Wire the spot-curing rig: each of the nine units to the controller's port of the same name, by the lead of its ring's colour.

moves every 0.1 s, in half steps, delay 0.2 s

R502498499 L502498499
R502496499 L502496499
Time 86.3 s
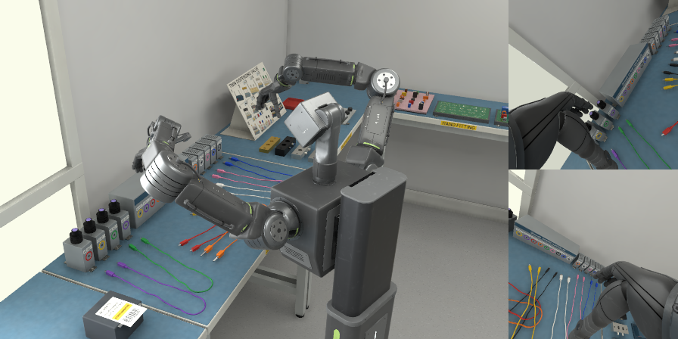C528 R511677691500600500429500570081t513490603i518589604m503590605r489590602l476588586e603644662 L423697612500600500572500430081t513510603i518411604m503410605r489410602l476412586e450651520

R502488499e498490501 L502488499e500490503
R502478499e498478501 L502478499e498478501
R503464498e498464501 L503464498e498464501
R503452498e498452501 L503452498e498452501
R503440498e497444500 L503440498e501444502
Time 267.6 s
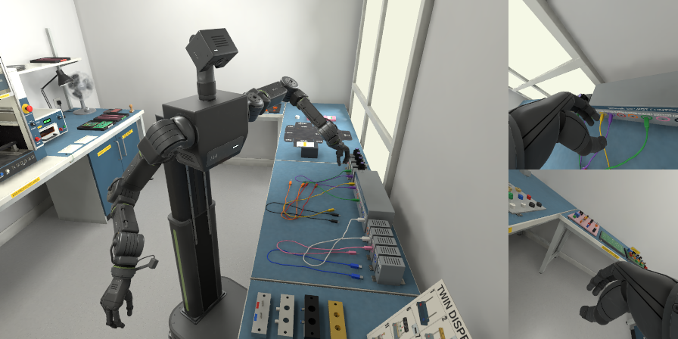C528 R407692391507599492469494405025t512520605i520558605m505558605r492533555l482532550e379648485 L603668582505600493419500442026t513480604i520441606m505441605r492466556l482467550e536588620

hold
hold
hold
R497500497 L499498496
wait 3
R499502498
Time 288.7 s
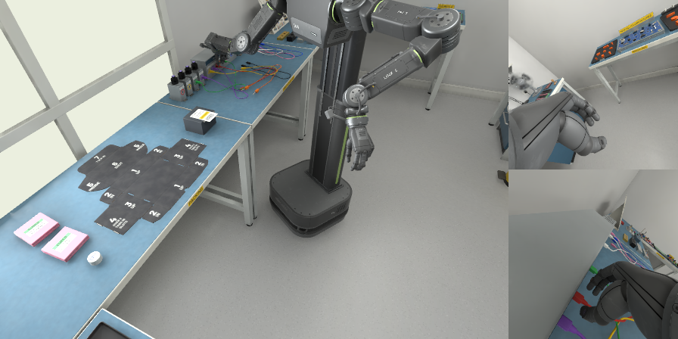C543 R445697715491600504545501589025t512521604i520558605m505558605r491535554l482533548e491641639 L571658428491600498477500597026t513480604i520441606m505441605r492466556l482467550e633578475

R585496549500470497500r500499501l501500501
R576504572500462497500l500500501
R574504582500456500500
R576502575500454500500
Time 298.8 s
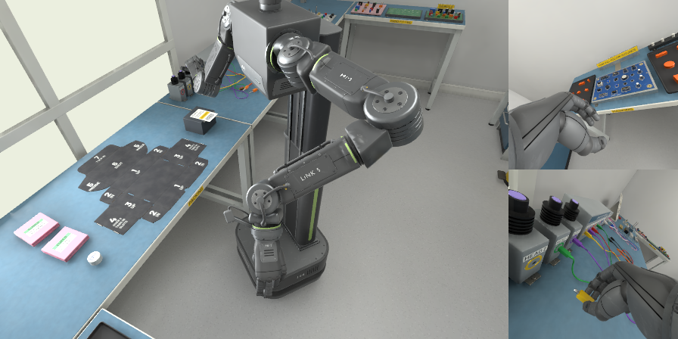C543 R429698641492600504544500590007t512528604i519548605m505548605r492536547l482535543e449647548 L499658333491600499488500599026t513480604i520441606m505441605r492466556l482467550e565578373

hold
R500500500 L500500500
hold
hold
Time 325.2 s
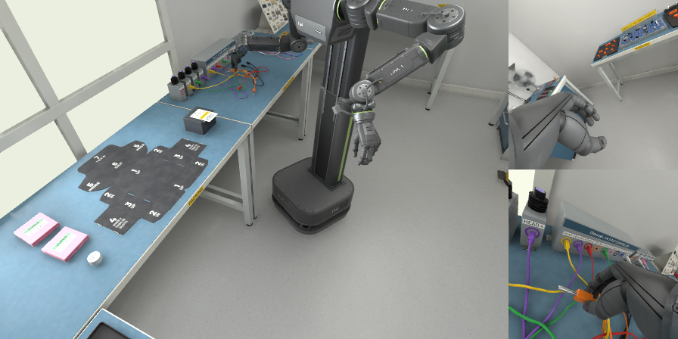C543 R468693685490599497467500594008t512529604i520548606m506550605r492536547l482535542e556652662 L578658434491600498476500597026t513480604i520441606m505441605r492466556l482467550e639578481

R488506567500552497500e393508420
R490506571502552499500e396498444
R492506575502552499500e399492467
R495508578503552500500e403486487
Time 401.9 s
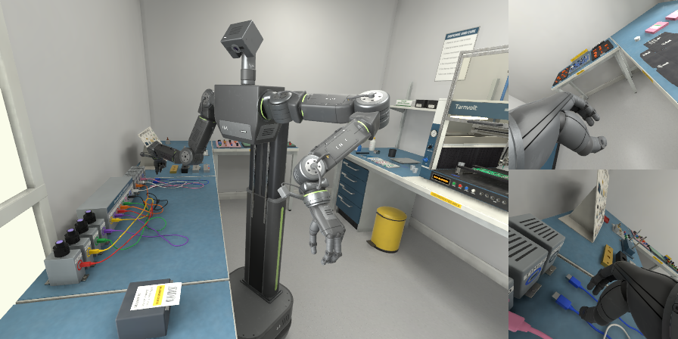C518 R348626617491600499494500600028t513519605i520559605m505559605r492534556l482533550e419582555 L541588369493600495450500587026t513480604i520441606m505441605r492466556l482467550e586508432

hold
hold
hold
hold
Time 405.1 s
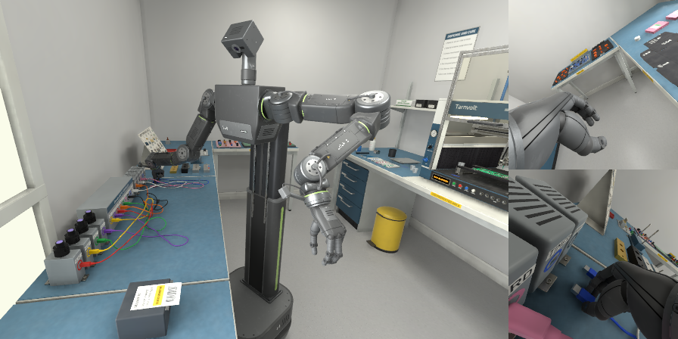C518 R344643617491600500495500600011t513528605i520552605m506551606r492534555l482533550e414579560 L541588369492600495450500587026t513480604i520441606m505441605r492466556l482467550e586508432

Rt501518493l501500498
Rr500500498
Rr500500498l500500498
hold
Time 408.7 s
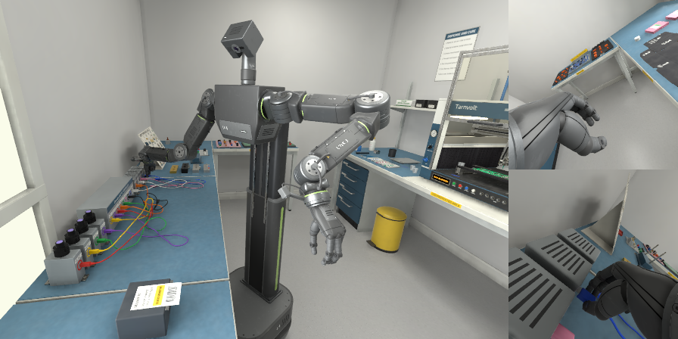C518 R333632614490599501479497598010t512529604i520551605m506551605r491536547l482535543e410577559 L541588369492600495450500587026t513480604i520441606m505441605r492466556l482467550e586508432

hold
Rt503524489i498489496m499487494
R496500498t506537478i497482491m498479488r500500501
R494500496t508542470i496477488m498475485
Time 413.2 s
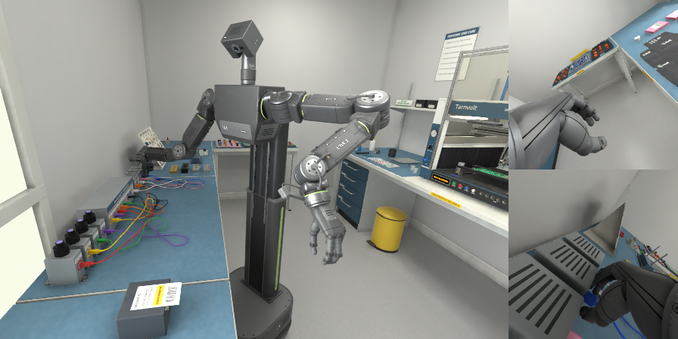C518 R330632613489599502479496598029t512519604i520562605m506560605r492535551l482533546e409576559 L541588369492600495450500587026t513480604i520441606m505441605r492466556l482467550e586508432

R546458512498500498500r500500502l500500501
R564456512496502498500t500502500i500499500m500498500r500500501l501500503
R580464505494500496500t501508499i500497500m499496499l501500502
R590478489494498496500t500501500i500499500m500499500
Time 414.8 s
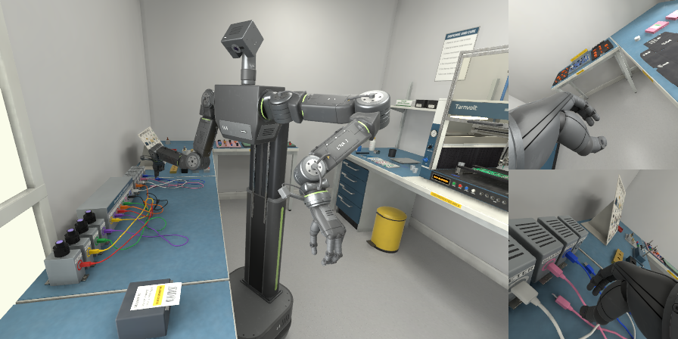C518 R352626600491600497474500597025t513520605i520558605m505558605r492534555l482533550e430585545 L541588369492600495450500587026t513480604i520441606m505441605r492466556l482467550e586508432

R494516492t500502500i500498500m500498500
R485532485t500505499i500499500m500497499l500500499
R481546479500502500500t501514497i499495499m500493498r500500498l500500498
R481550479t500502500i500499500m500499500r500500501l500499500
R487550484500502500500t500496501m500502501r500500501l500500501
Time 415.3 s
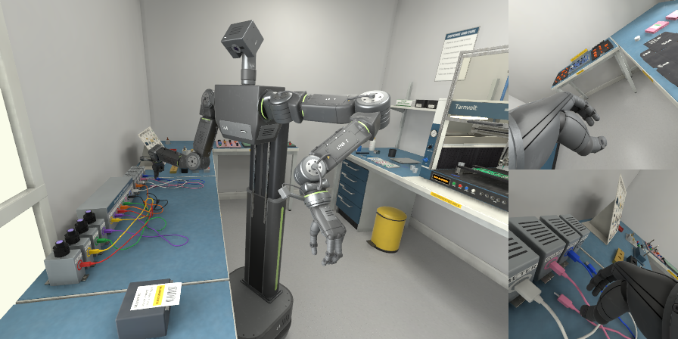C518 R351628599492600497474500596022t513522604i520557605m505557605r492534555l482533550e430585545 L541588369492600496450500587026t513480604i520441606m505441605r492466556l482467550e586508432

R494546492m500503501
R496540502
R494532510
R493526514
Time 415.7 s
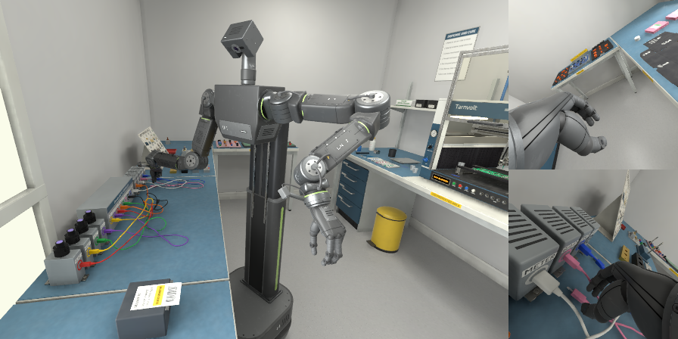C518 R349636596492600498475500597019t513524604i520556605m505556605r492534556l482533550e428584544 L541588369492600496450500587026t513480604i520441606m505441605r492466556l482467550e586508432

R489522518
R493522514i500500501
R494524510
R498520506
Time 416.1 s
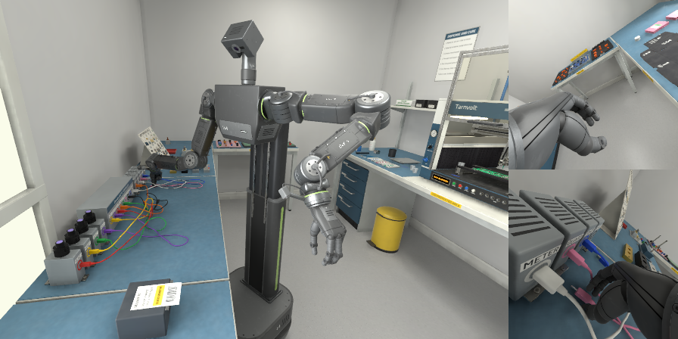C518 R348640597492600498475500597021t513523605i520556605m505556605r492534556l482533550e426584546 L541588369492600496450500587026t513480604i520441606m505441605r492466556l482467550e586508432

Ri500501500
hold
hold
Ri501502500
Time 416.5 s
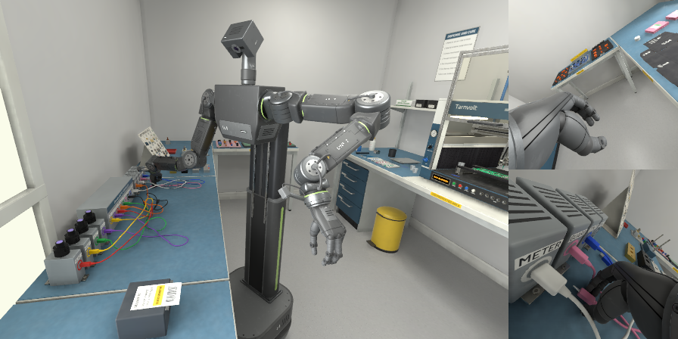C518 R347643599492600498475500597020t513523605i520555606m505556605r492534556l482533550e425584548 L541588369492600496450500587026t513480604i520441606m505441605r492466556l482467550e586508432

hold
Rt500503500i500497500m500498500
Rt500505500i500495500m500496500
Rt500505500i500494500
Rt500505500i500494500m500495500
Rt500505500i500494500m500495500
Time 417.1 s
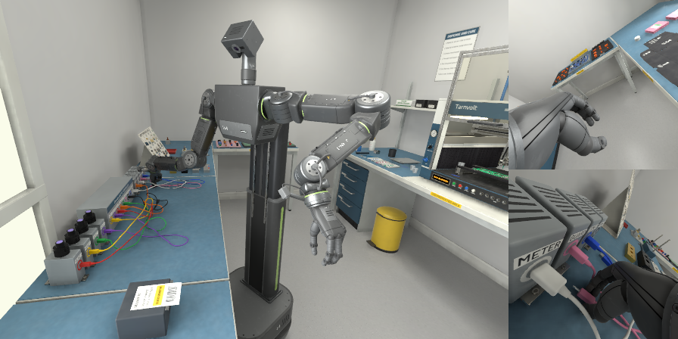C518 R347643599492600498475500597017t513525605i520553606m505555605r492534556l482533550e425584548 L541588369492600496450500587026t513480604i520441606m505441605r492466556l482467550e586508432

Rt499500500i500499500m500495500
Rm500495500
Rt500500499m500495500
Rm500494499
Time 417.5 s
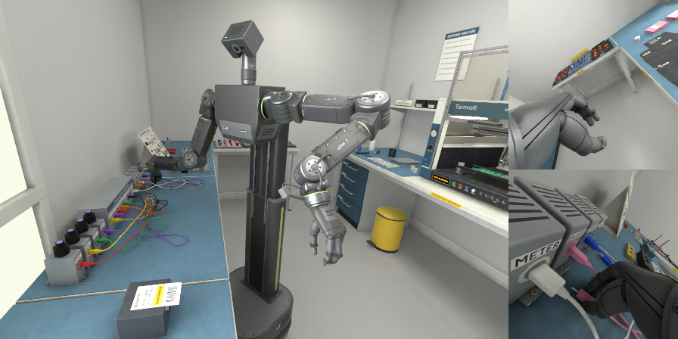C518 R347643599492600498475500597010t513528605i521549606m506551605r492534556l482533550e425584548 L541588369492600496450500587026t513480604i520441606m505441605r492466556l482467550e586508432

Rm500494499
Rt500502499i499497499m499498499
Rt501510497i499494498m499496498r500500499l500500499
Rt501518494i498491497m499492496r500500497l501500498
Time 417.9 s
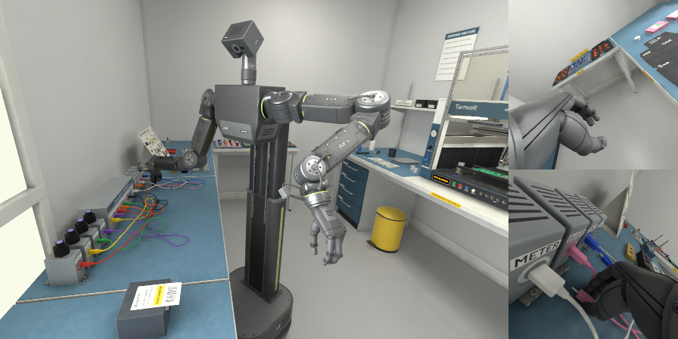C518 R347643599492600498475500597010t513526605i520549606m506549606r492534556l482533550e425584548 L541588369492600496450500587026t513480604i520441606m505441605r492466556l482467550e586508432

Rt502522492i498489496m499490495
Rr500500497l501500498
Rl500500498
Rr500500498l500500498
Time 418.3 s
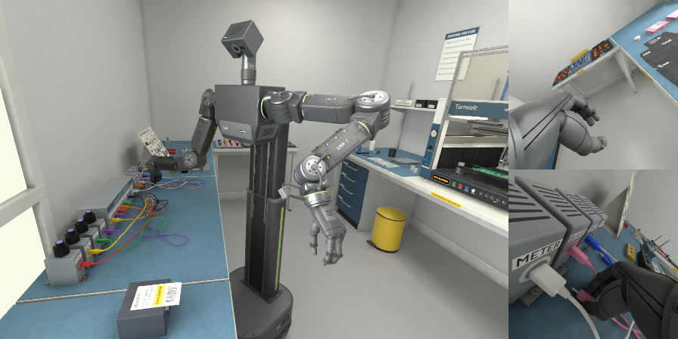C518 R347643599492600498475500597007t512529604i520548605m505548605r492534553l483533549e425584548 L541588369492600496450500587026t513480604i520441606m505441605r492466556l482467550e586508432

Rr500500498l500500498
hold
Rr500500498l500500498
hold
R500500500
R500484500r500501499l500501499
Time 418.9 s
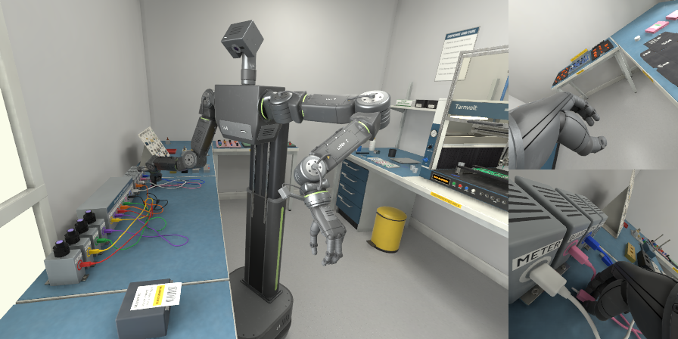C518 R347643599492600498475500597007t512529604i520548605m505548605r492533549l482533545e425584548 L541588369492600496450500587026t513480604i520441606m505441605r492466556l482467550e586508432

R500464500
R500442502
R502426502500502500500r499501499l500501499
R506414504
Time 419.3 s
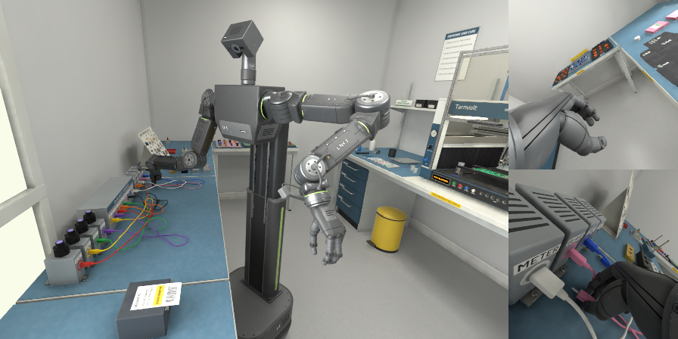C518 R347640599492600498475500597007t512529604i520548605m505548605r492534548l482534544e425584547 L541588369492600496450500587026t513480604i520441606m505441605r492466556l482467550e586508432

R512408504500508500500
R520420505500518500500
R530442505500530500500m500490496r500501499
R534466507500536498500e482486455
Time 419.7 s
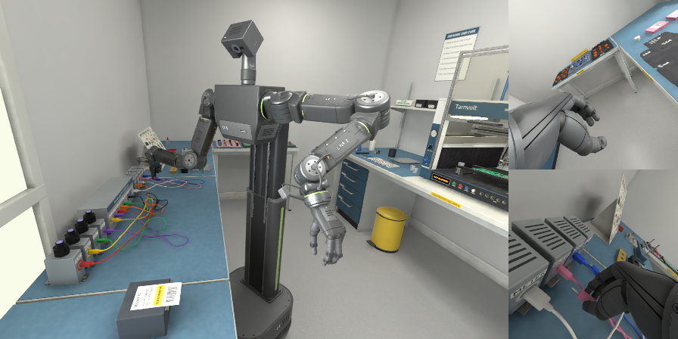C518 R348627599491600498477500597007t512529604i520548605m505548605r491535547l482535543e426584545 L541588369492600495450500587026t513480604i520441606m505441605r492466556l482467550e586508432

R536484507500538498500e476482449
R532494505500534498500e474480449
R526500503500526498500e481484461
R516500503500518500500e487488474
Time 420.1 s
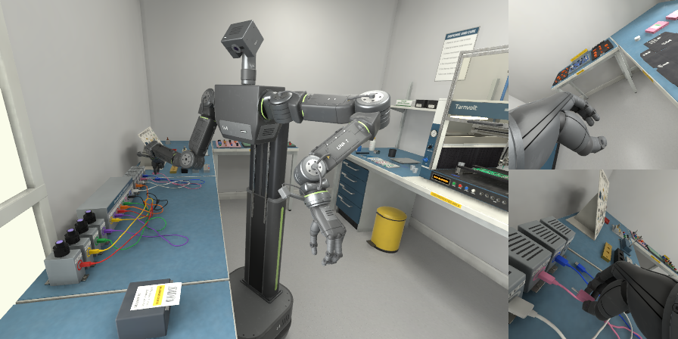C518 R353621600491600499495500600007t512529604i520547605m506548605r491536547l482535543e424582539 L541588369492600495450500587026t513480604i520441606m505441605r492466556l482467550e586508432

hold
hold
hold
R500500502500500498500m499489494
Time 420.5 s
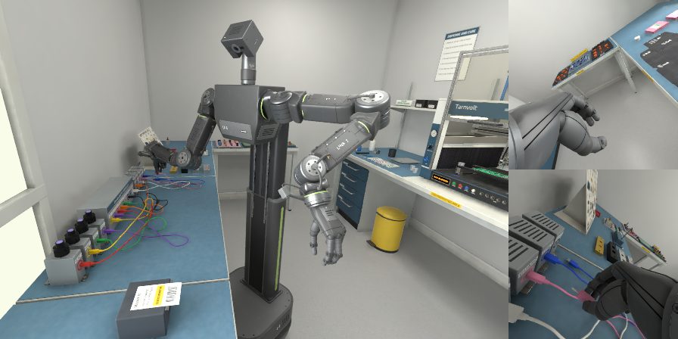C518 R356621600491600500505500600007t512529604i520547605m506548605r491536547l482535543e422580534 L541588369492600496450500587026t513480604i520441606m505441605r492466556l482467550e586508432

hold
R500500502
hold
B501507506
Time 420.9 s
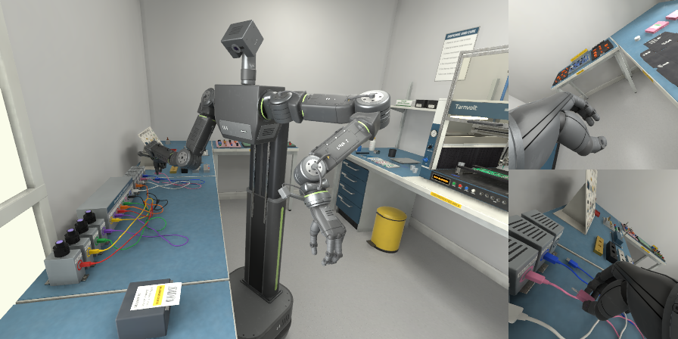C518 R356621600492600500505500600007t512528604i520547605m505548605r491536547l482535543e421580534 L541588369492600496450500587026t513480604i520441606m505441605r492466556l482467550e586508432

B504520518
B506535531
B508546541
R510490490502500502500 B508554547
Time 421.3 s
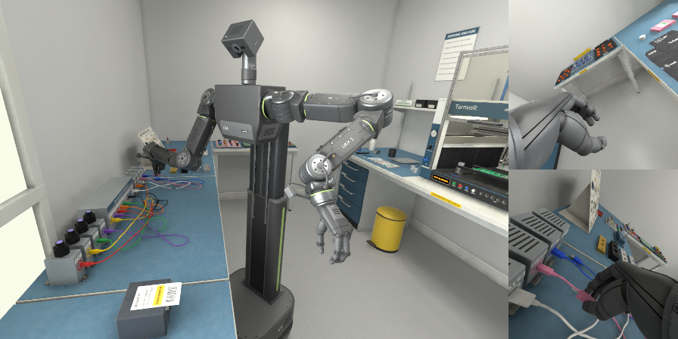C518 R355623593493600499502501600007t512528604i520547605m505548605r491536547l482535543e423580530 L548587368493600495447501585026t513480604i520441606m505441605r492466556l482467550e590508431

B509558550
B508556549
B508550545
R496504508 B506541537
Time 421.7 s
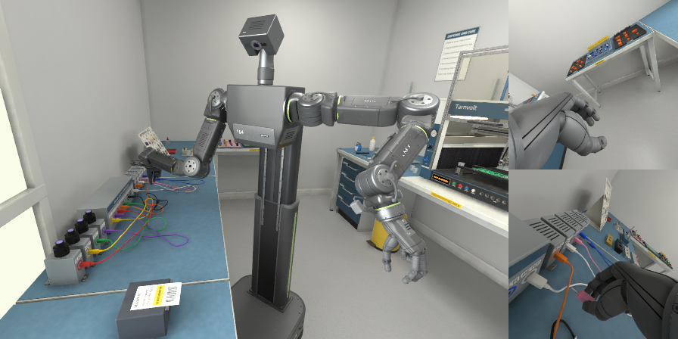C518 R364621553492600499488500599007t512528604i520547605m505548605r491536547l482535543e438580503 L585589356493600495436500577026t513480604i520441606m505441605r492466556l482467550e615508427

B505528525
B502514512
hold
hold
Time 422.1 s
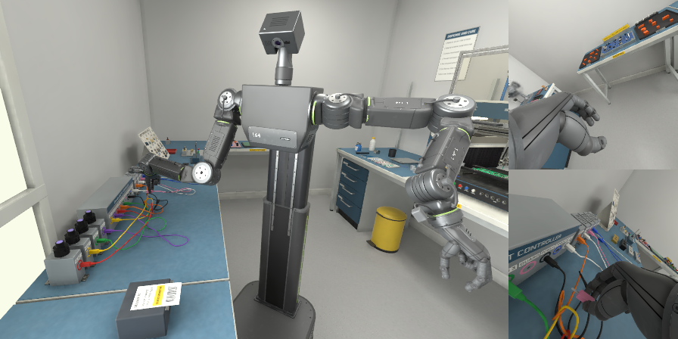C518 R373621529491600499479499598007t512528604i520547605m505548605r491536547l482535543e452580484 L612589353493600494429500571026t513480604i520441606m505441605r492466556l482467550e637508427

hold
hold
hold
Rt504521491
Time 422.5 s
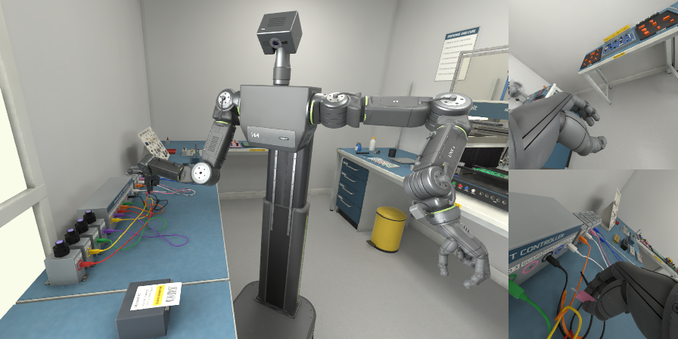C518 R371622530492600498479500598007t512528604i520547605m505548605r491536547l482535543e452580483 L610588355494600493429500571026t513480604i520441606m505441605r492466556l482467550e638508427

hold
hold
hold
hold
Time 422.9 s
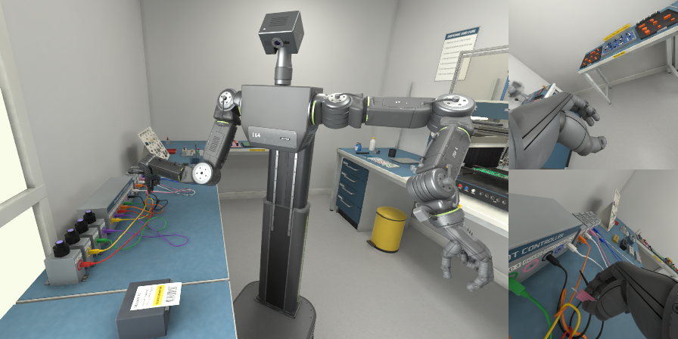C518 R372621529492600499479500598007t513529604i520548606m505548605r491536547l482535543e453580482 L611588354494600494429500571026t513480604i520441606m505441605r492466556l482467550e638508427

hold
hold
hold
hold
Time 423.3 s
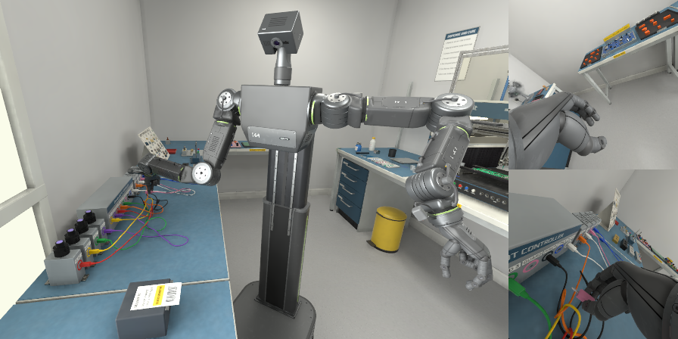C518 R372621529492600499479500598007t513529604i520548606m505548605r491536547l482535543e453580482 L611588354494600494429500571026t513480604i520441606m505441605r492466556l482467550e638508427

Rt502520492m499489494
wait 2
R482510501e480490493
R464524499500502500500e460482491
R438540496500504500500e436476502
R424548495500506498500
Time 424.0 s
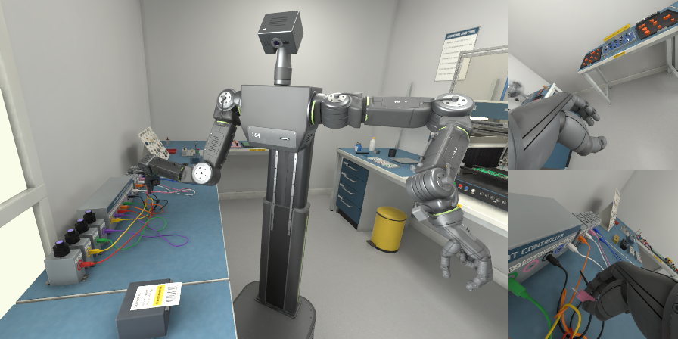C518 R372622529492600499479500598007t513529604i520548606m505548605r491536547l482535543e452580482 L611588354494600494429500571026t513480604i520441606m505441605r492466556l482467550e638508427

R422546493
R428538493
R440526494498502500500
R452514496
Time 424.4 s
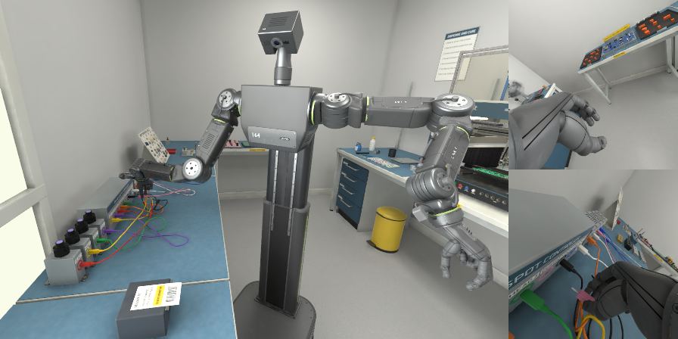C518 R361628528493600499481500598007t513529604i520548606m505548605r491536547l482535543e442576484 L611588354494600494429500571026t513480604i520441606m505441605r492466556l482467550e638508427

R464506495
R474500497
R480498499
R484500499
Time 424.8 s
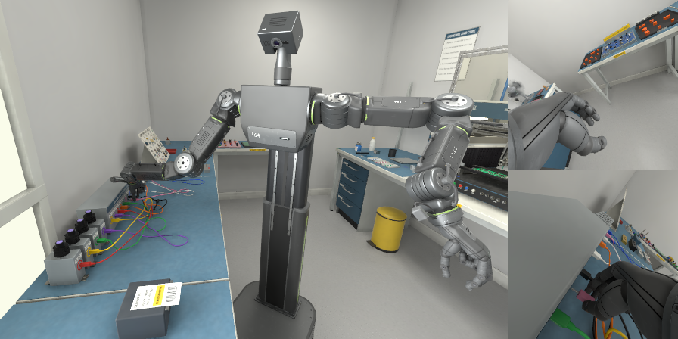C518 R353632527493600499482500598007t513529604i520548606m505548605r491536547l482535543e433573488 L611588354494600494429500571026t513480604i520441606m505441605r492466556l482467550e638508427

hold
R494500500
hold
hold
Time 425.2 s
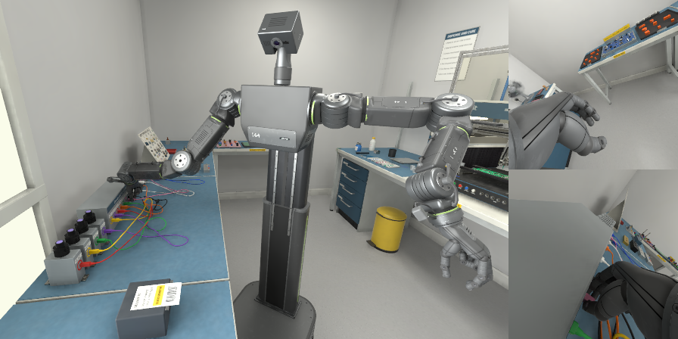C518 R350632526493600498482500598007t512529604i520547606m505548605r491536547l482535543e431571489 L611588354494600494429500571026t513480604i520441606m505441605r492466556l482467550e638508427

hold
R496500500t505532484i496485493m499483490r500500501
R492500498t508543470i495477488m498476484
R490500496t509544469i496476487
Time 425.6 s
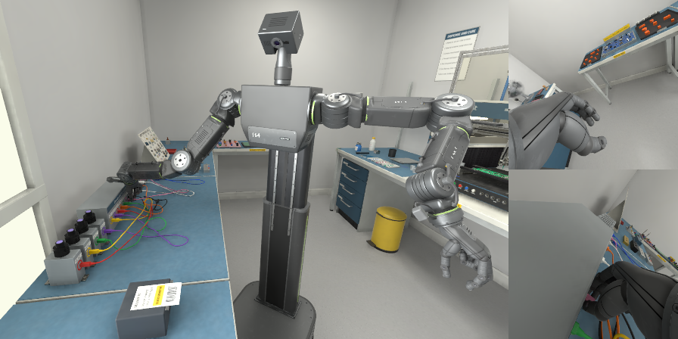C518 R350632526493600498482500598007t512529604i520548606m505548605r491536547l482535543e430571489 L611588354494600494429500571026t513480604i520441606m505441605r492466556l482467550e638508427

R490500496i497475486r500501500
R490502496i496476486m499476483
R490500496i495476487r500500499
hold
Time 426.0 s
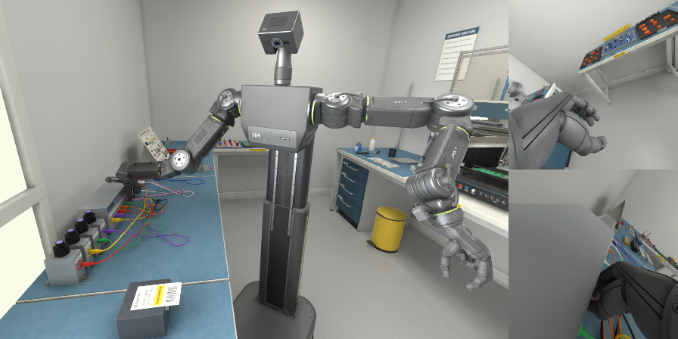C518 R349632526493600498482500598005t513530604i520547605m505548605r492536548l482535543e429570490 L611588354494600494429500571026t513480604i520441606m505441605r492466556l482467550e638508427

hold
hold
R490504496
R488504496
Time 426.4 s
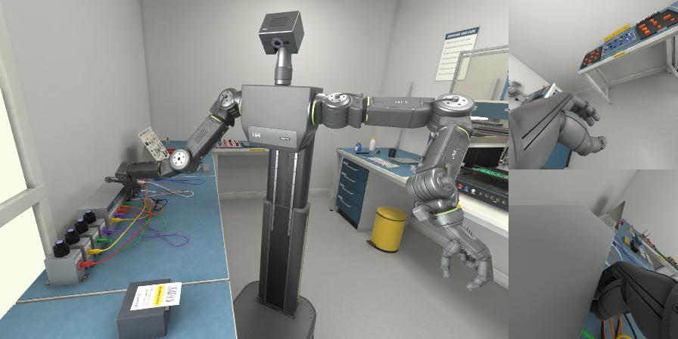C518 R349631525493600498482500598005t512530604i519548606m505548605r492536547l482535543e429570490 L611588354494600494429500571026t513480604i520441606m505441605r492466556l482467550e638508427

R486504495
R486504493
R484504491
R484502491
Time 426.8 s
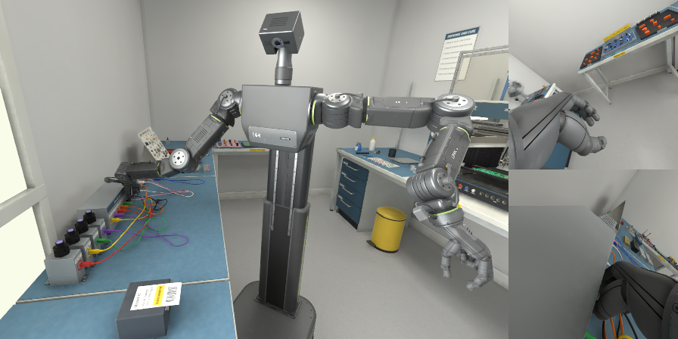C518 R348632525493600498483500598005t512530604i519548606m505548605r492536547l482535543e428569490 L611588354494600494429500571026t513480604i520441606m505441605r492466556l482467550e638508427

R482502491
R482504491
Rt509543469i495474486m499477485
hold
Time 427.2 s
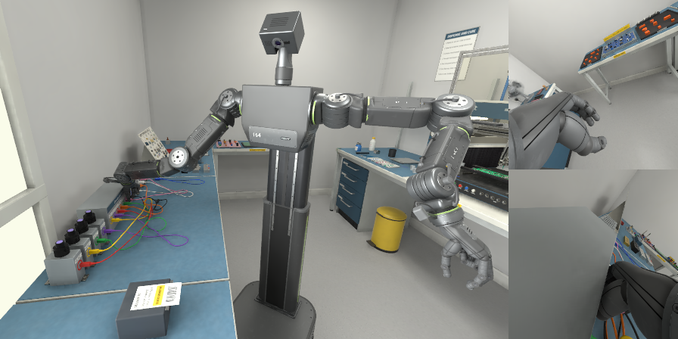C518 R347632525493600499483500598005t511530604i519548606m504548605r492536547l482535543e427568491 L612588354493600494429500571026t513480604i520441606m505441605r492466556l482467550e638508426

R484504493
R486504493
R492502496
R498502500
R500502504
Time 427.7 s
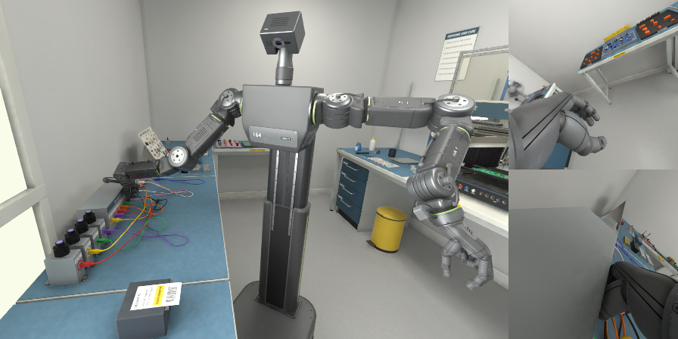C518 R347632525493600499483500599005t510531603i520548606m505549605r492536547l482535543e426568492 L612588354493600493429500571026t513480604i520441606m505441605r492466556l482467550e638508427

R502500504
hold
hold
hold
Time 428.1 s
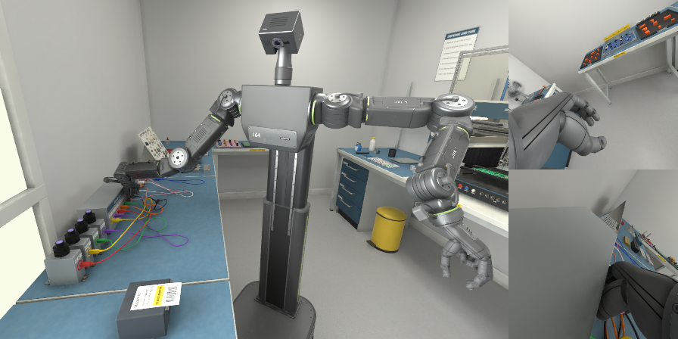C518 R347632525493600498482500598005t511531603i520548606m505548605r492536547l482535543e427569491 L611588354494600494429500571026t513480604i520441606m505441605r492466556l482467550e638508427

hold
Rt506535479i496480490m499481489
Rt501513495i499493497m500493497
Rt500499500i500501500m500501500
Rt500499500m500501500
Rt500499500i500502500m500502500
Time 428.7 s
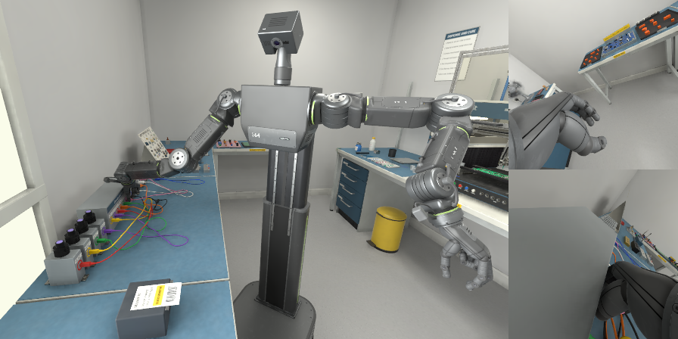C518 R347632525493600498482500598007t511529604i520549606m505549606r492536547l482535543e428569490 L611588354494600494429500571026t513480604i520441606m505441605r492466556l482467550e638508427

Rt500499500i500502500m500502500
Rt501496500i500506500m500505500r500499501l500500501
Rt501491500i500508499m500507499l501498502
R502500504t501494500r500499505l500498504
Rr500499504l500499503
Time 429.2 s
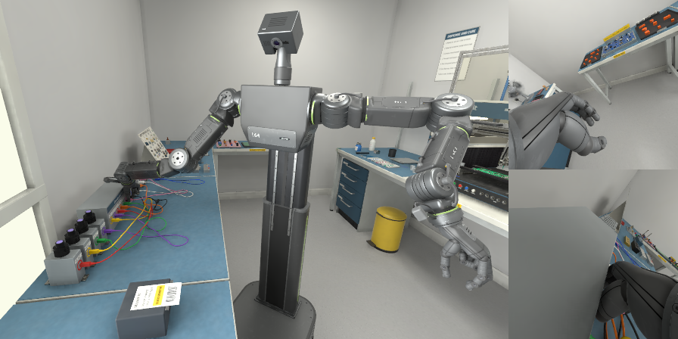C518 R347632525493600498482500598014t511526604i520552606m505553606r492536547l482535543e428569491 L611588354494600494429500571026t513480604i520441606m505441605r492466556l482467550e638508427

R504498504i500501500m500504501
R512484506r500499503l501500501
R528468509m500504501l500500501
R550456512m500504501l500500501
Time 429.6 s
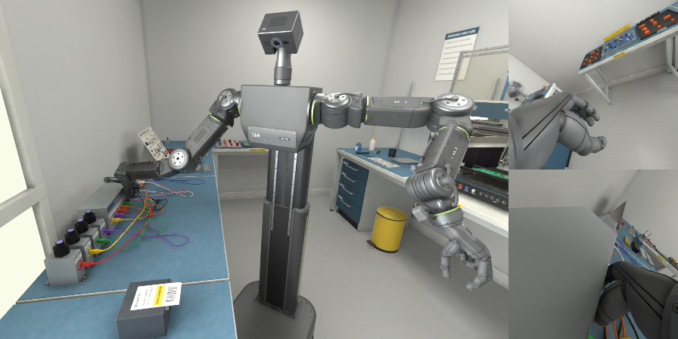C518 R348632525493600498482500598024t512520604i520559605m505556604r492534552l482533547e428570490 L611588354494600494429500571026t513480604i520441606m505441605r492466556l482467550e638508427

R569456518500498502500t500499500i500501500r500500502l500500501
R577468531l500500501
R574486545500496502500m500499500l500500501
R552502554l501500502
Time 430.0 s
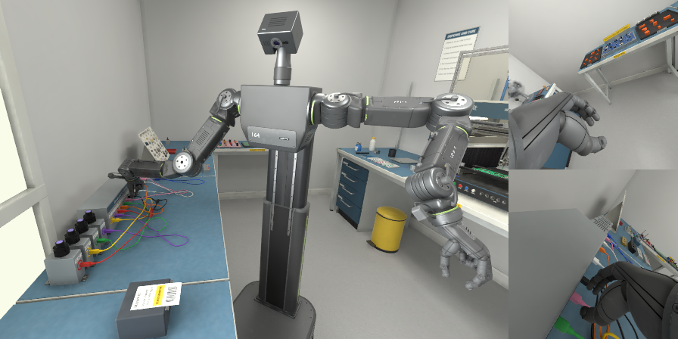C518 R353626527492600498482500598027t512520604i520559605m505560606r492533554l482533548e434573486 L611588354494600494429500571026t513480604i520441606m505441605r492466556l482467550e638508427

R526514555
R507514540
R501510524
R500504510
